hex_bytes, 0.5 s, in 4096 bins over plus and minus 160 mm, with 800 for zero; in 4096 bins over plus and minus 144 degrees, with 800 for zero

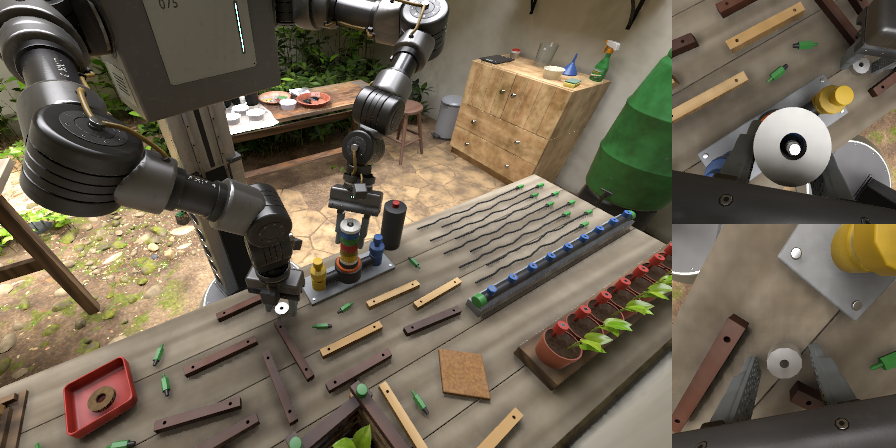R -124 611 396, 0 100 0, 98 0 -20, 48. L 33 500 501, -13 90 -41, -96 0 29, 42. Camera 627, 0 67 74, 100 0 0

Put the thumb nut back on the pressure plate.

7FC800806800800800A087BE7FE889800800800AC8
